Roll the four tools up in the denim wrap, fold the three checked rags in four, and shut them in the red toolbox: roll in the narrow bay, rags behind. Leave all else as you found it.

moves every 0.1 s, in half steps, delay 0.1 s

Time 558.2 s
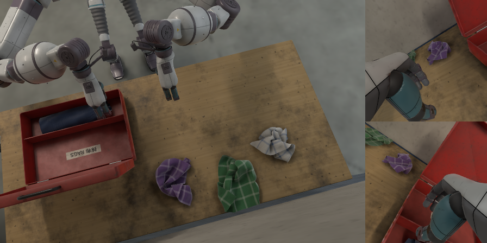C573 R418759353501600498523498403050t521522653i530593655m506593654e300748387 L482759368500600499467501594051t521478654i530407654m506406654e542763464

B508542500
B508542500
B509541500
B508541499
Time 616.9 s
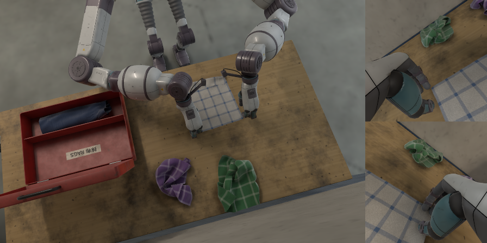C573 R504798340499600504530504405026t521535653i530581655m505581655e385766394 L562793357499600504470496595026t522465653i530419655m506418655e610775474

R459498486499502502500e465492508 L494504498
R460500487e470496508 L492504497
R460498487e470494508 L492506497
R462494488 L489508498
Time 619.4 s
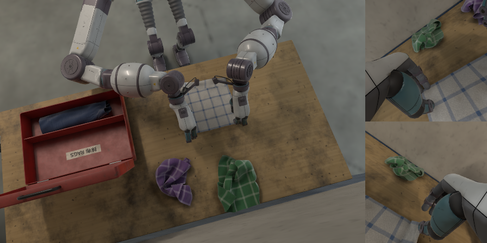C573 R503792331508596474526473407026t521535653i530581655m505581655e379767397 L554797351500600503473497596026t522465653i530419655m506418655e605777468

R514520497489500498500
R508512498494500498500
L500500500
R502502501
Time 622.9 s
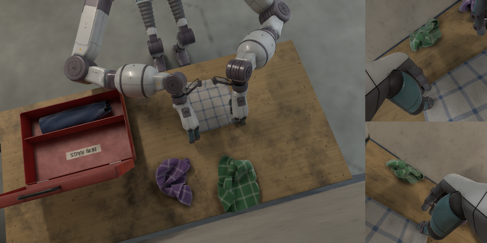C573 R506795330509594468525466409026t521535653i530581655m505581655e381771398 L553800352499600503474497596014t522458654i530424655m506425654e604779469

L501506506t500495500i500505500m500504500
Lt500495500i500505500m500504500
L499508504t500494500i500505500m500505500
L499506504t499494499i500505500m500505500
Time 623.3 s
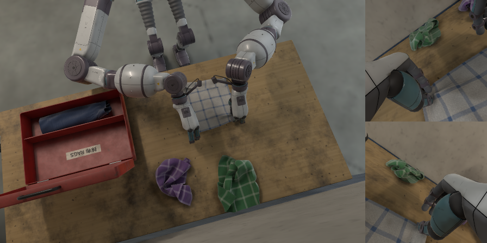C573 R505795330509594468525466409026t521535653i530581655m505581655e381771398 L553800353499600503474497596004t522454654i530430655m506430654e605779470

Lt500494499i500506500m500505500
L501506503t500493500i500506500m500505500
Li500507499m500506500
Lt500498499m500503499
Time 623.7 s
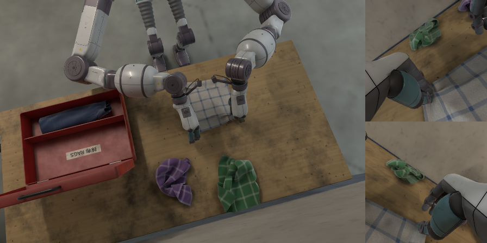C573 R506795330509594468525466409026t521535653i530581655m505581655e381771398 L552800353499600503474497596000t521450655i530434656m506433655e605779470

Lt501486495i499511496m501506497
Lt502473490i498517493m501510495
L502506501t504462484i498523489m501513494
hold
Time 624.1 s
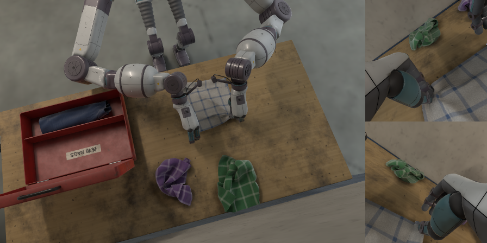C573 R505795330509594468525466409026t521535653i530581655m505581655e381771398 L552800353499600503474497596000t520450654i529439654m506434655e605779470

L503506499
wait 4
R501504498
R501508498
R500512500
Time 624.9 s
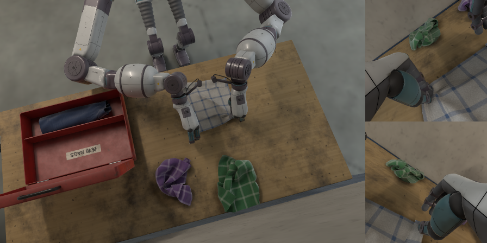C573 R506795330509594468525466409026t521535653i530581655m505581655e381771398 L552800354499600503474497596000t520450654i530439654m505435655e605779470

R500514500
R500514500
R501512498497500501500
R501500498500500500500 L501502498
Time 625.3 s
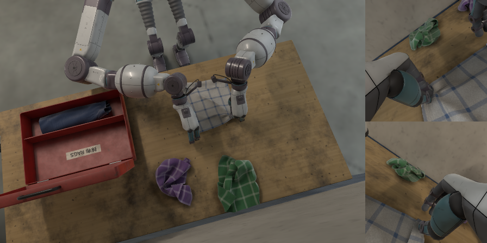C573 R505797331509594468525466409025t521536653i530581655m505581655e381772398 L552800354499600503474497596000t520450654i530439654m505435655e605779470

hold
Rt500498501
hold
hold
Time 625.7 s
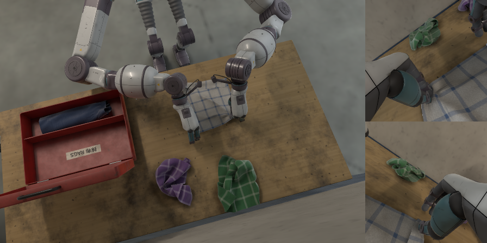C573 R506797330509594468525467409025t521535653i530581655m505581655e381772398 L552800353499600503474497596000t520450654i530439654m505435655e605779470

Rt500499500
R498502499
R497502498
R494502498497500501500
R489502495t500498500
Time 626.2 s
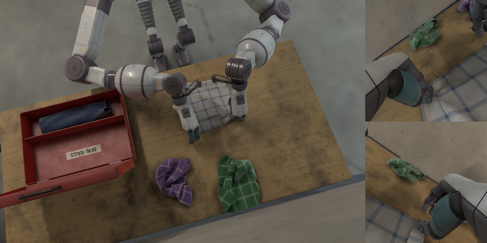C573 R505797330509594468525466409025t521535653i530581655m505581655e381772398 L552800354499600503474497596000t520450654i530439654m505435655e605779470

R485502494500500500500
R480502494
R477502494
R476502493
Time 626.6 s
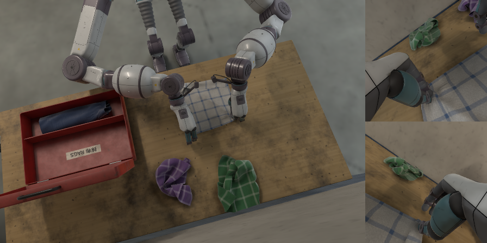C573 R502797329509594467525466409026t522535653i530581655m505581655e378772399 L552800354499600503474497596000t520450654i530439654m505435655e605779470

R477502491
R477502491
R476502493t498499501e478492507
R477500494t499500500e479490505
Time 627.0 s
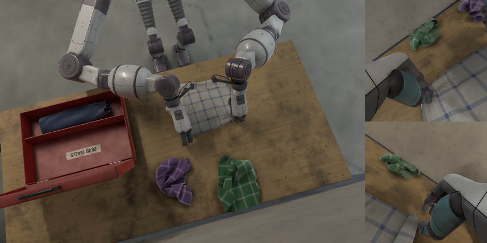C573 R497797328509594467525466409026t522534653i530581655m505581655e374772400 L552800353499600503474497596000t520450654i530439654m505435655e605779470

R479498495
R479496495
R478490497503500502500
R483488500509500504500
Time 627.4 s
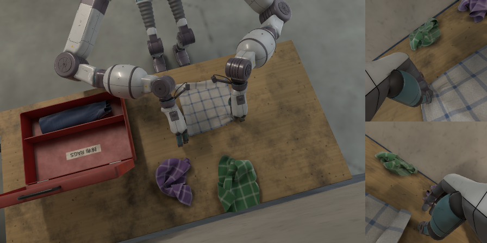C573 R492796327509594467525466409026t521534653i530581655m505581655e370770402 L552800353499600503474497596000t520450654i530439654m505435655e605779470

R487484501512500504500t500501500
R489484502515500503500
R491486503514500505500
R493490503511500502500
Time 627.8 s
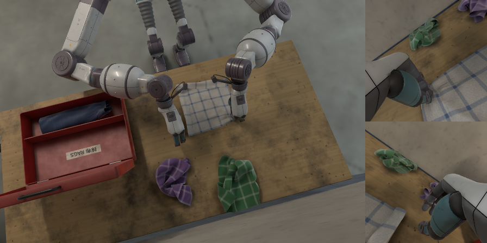C573 R490793328507597476526475407026t521535653i530581655m505581655e369767401 L552800354499600503474497596000t520450654i530439654m505435655e605779470

R497496501506500502500
R498498499
hold
hold
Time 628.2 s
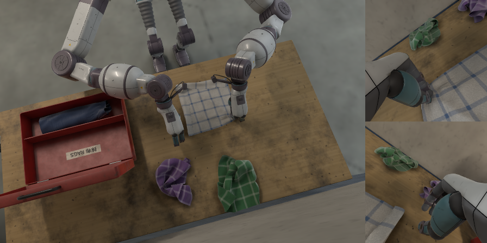C573 R489792328505598479526479406025t521535653i530581655m505581655e369765400 L552800353499600503474497596000t520450654i530439654m505435655e605779470

R500498500 L500496500
R497494501503500499500 L500488500
R494488501504498501500 L497474501
R493484503504498501500e495482497 L496462502
R491480506506496502500 L495450504
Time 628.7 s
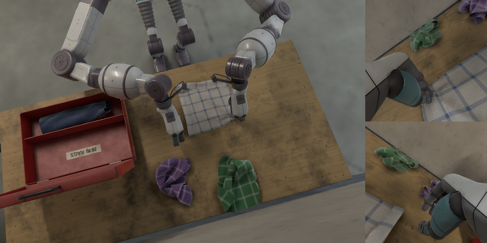C573 R488791328505598481527480406025t521535653i530581655m505581655e369765400 L552798354499600503474497596000t520450654i530439654m505435655e605778470

R488476506508496503500 L492442504
R485472507509496501500 L491432503
R486474510507496500500 L488424504e499462477
R485472511506494502500 L485414504e497456473
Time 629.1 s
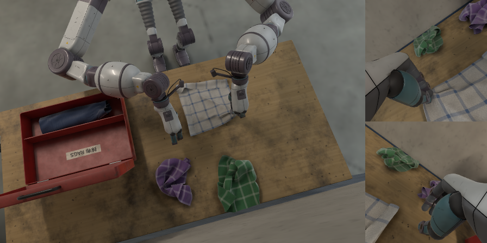C573 R486787330504599485529485406025t521535653i530581655m505581655e367761400 L551786354499600503474497596000t520450654i530439654m505435655e605774466

R484468513505492503500 L484404506498498499500e493452468
R483466515505492503500 L481400506e489452466
R481470516506492502500 L481400506e488448465
R481470516504490501500 L479398505e485446463
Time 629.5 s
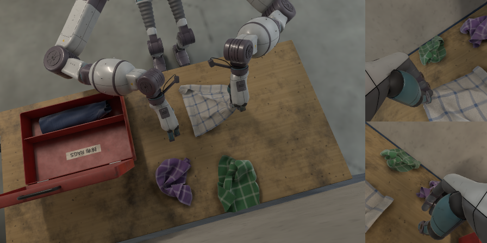C573 R483781333503599489534489407025t521535653i530581655m505581655e364757400 L548767355499600502473498596000t520450654i530439654m505435655e604765461

R481470516504490501500 L479398505500498500500e483444464
R481468516504492501500 L479398505e485436465
R484466516506492502500 L479398505498498499500e499408477
R483468517505492503500 L481400506e510386490
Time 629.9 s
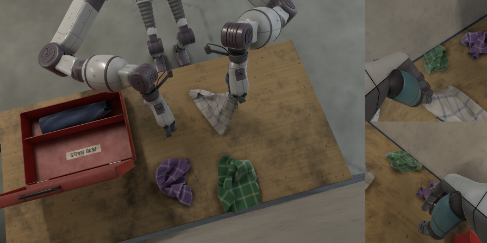C573 R479774336503600492540492409025t521535653i530581655m505581655e360754402 L543746356499600502472498596000t520450654i530439654m505435655e601753453

R483468517505492503500 L483396507e509376497
R483468517504492501500 L480398508500498500500e501384498
R483468515504490501500 L479396505e498384503
R481468516506490502500 L479398505e488396499
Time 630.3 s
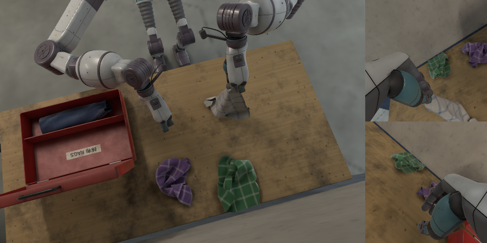C573 R475768340502600495546495411025t521535653i530581655m505581655e358750402 L539726358500600501471499596000t520450654i530439654m505435655e602730452

R483470517506492502500 L481400506498500499500e488400504
R485470514503492502500 L482410505e483414503
R486476513503494502500 L487420505497498501500e485422507
R490480508503496502500 L488442504e488444506
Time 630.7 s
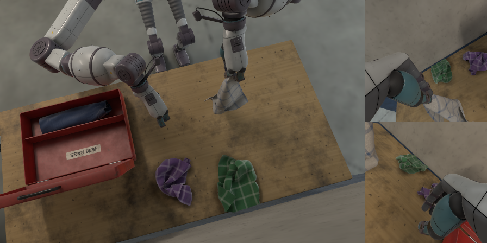C573 R472762343501600498551498414025t521535653i530581655m505581655e355747403 L535705359500600501471500596000t520450654i530439654m505435655e599709452

R494492505 L493466503e494460508
R499496502500498500500 L498486499
L501494498
hold
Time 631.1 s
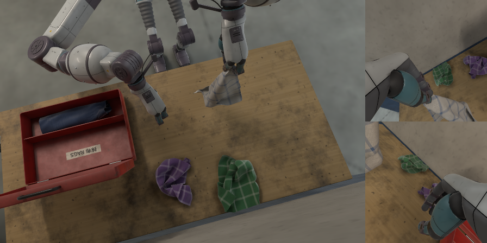C573 R470759344500600499553499415025t521535653i530581655m505581655e354745404 L534696359500600500470500595000t520450654i530439654m505435655e597700454

hold
hold
hold
hold
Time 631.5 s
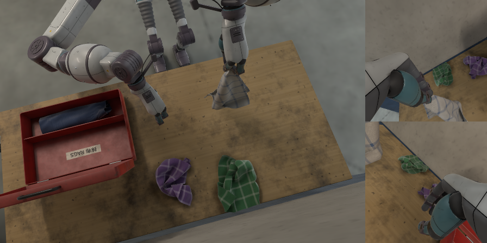C573 R470759344500600499553500415025t521535653i530581655m505581655e354745404 L534697359500600500470500595000t520450654i530439654m505435655e598700454

hold
hold
hold
hold
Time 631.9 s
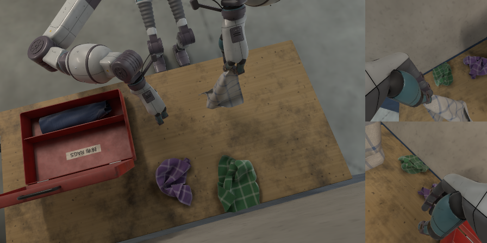C573 R470759344500600499553500415025t521535653i530581655m505581655e354745404 L534697359500600500470500595000t520450654i530439654m505435655e598700454

hold
hold
hold
hold
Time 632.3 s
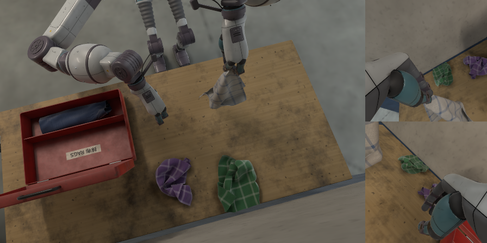C573 R470759344500600499553499415025t521535653i530581655m505581655e354745404 L534697359500600500470500595000t520450654i530439654m505435655e598700454

hold
hold
hold
hold
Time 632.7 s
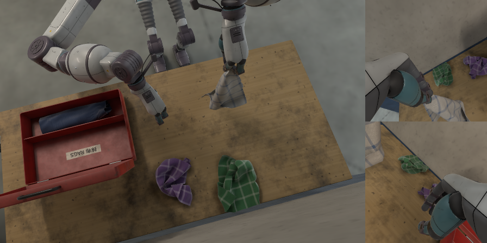C573 R470759344500600499553500415025t521535653i530581655m505581655e354745404 L534697359500600500470500595000t520450654i530439654m505435655e598700454

hold
hold
hold
hold
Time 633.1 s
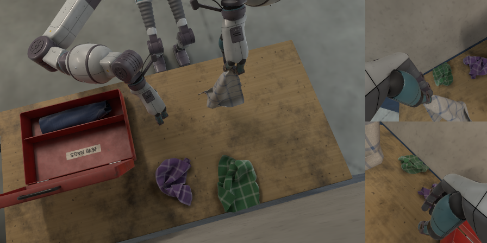C573 R470759344500600499553500415025t521535653i530581655m505581655e354745404 L534697359500600500470500595000t520450654i530439654m505435655e598700454

hold
hold
hold
hold
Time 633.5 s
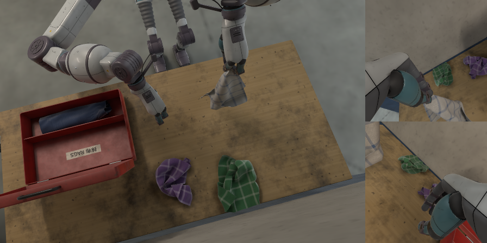C573 R470759344500600499553500415025t521535653i530581655m505581655e354745404 L534697359500600500470500595000t520450654i530439654m505435655e598700454

hold
hold
hold
hold
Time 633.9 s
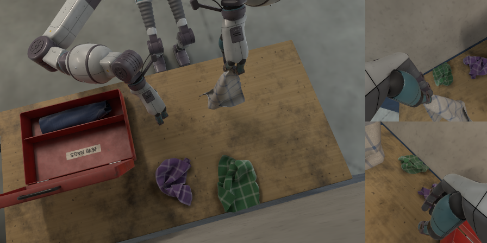C573 R470759344500600499553500415025t521535653i530581655m505581655e354745404 L534697359500600500470500595000t520450654i530439654m505435655e598700454

hold
hold
hold
hold
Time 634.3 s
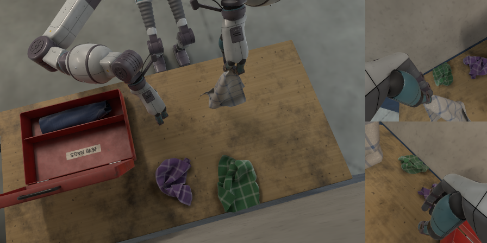C573 R470759344500600499553500415025t521535653i530581655m505581655e354745404 L534697359500600500470500595000t520450654i530439654m505435655e598700454

hold
hold
hold
hold
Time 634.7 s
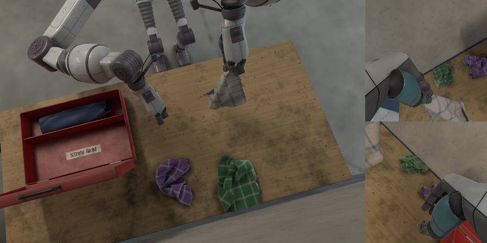C573 R470759344500600499553500415025t521535653i530581655m505581655e354745404 L534697359500600500470500595000t520450654i530439654m505435655e598700454

hold
hold
hold
hold
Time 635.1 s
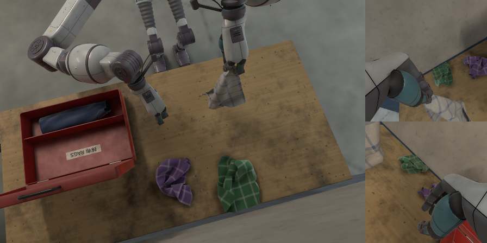C573 R470759344500600499553500415025t521535653i530581655m505581655e354745404 L534697359500600500470500595000t520450654i530439654m505435655e598700454

hold
hold
hold
hold
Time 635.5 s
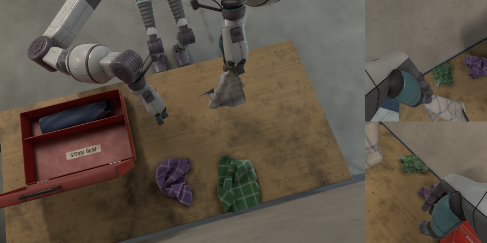C573 R470759344500600499553500415025t521535653i530581655m505581655e354745404 L534697359500600500470500595000t520450654i530439654m505435655e598700454

hold
hold
hold
hold
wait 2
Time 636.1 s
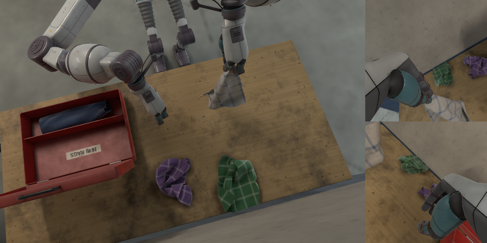C573 R470759344500600499553500415025t521535653i530581655m505581655e354745404 L534697359500600500470500595000t520450654i530439654m505435655e598700454

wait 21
L500452500
L500402500
L497372501e456420497
L496382502
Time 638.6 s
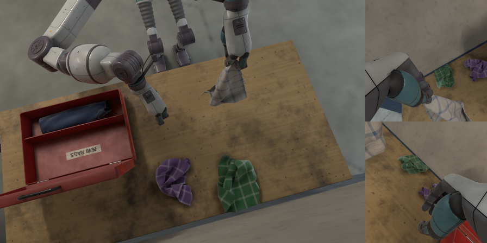C573 R470759344500600499553500415025t521535653i530581655m505581655e354745404 L534684359499600500470500595000t520450654i530439654m505435655e594695453

L499416502
L504474501
L528596502
L549704510e601626533
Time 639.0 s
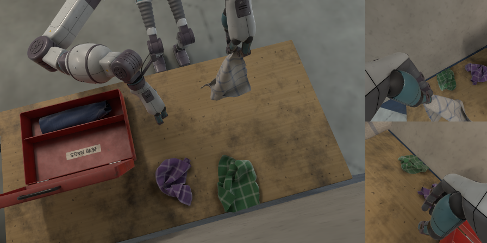C573 R470759345500600499553499415025t521535653i530581655m505581655e354746404 L534676360500600499470501595000t520450654i530439654m505435655e591688453

R504502498502500501500 L525646503
L460450487
L409318481e386380453
L454438500e465456488
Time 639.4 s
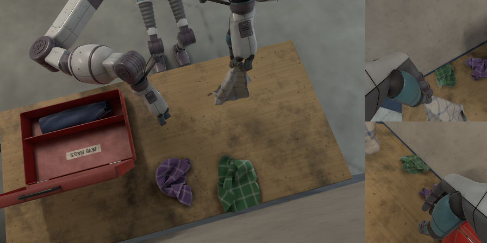C573 R472759344499600500553501416025t521535653i530581655m505581655e354746404 L535684358498600500470500595000t520450654i530439654m505435655e596696454

L545628519e580582536
L587662514e593602538
L520490492e489488495
L425322478e390384455
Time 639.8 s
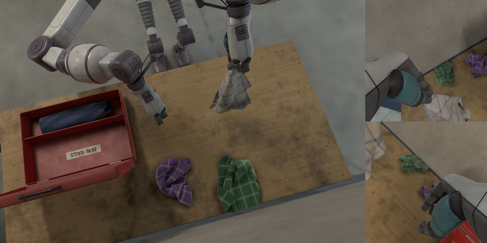C573 R473760344499600500553501416025t521535653i530581655m505581655e354746404 L540693359498600500469500595000t520450654i530439654m505435655e597697455

L415364493e420416469
L485516511501500496500e514516505
L552614509e566572521
L558610501
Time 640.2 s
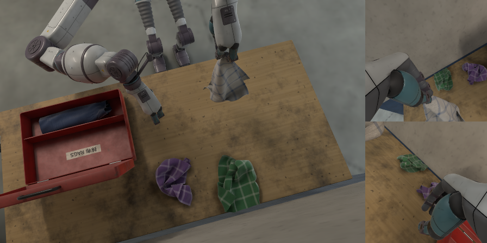C573 R468759345500600500553500415025t521535653i530581655m505581655e353746404 L530684359501600500470501595000t520450654i530439654m505435655e592692452

L520564499
L486520503
hold
hold
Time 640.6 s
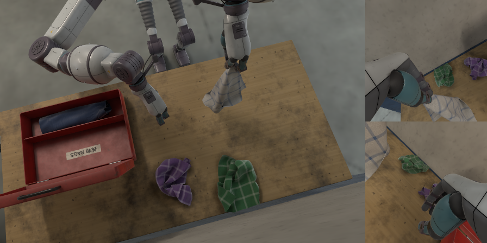C573 R470759344500600500553500415025t521535653i530581655m505581655e355746403 L533691359500600500470500595000t520450654i530439654m505435655e596697453

hold
hold
hold
hold
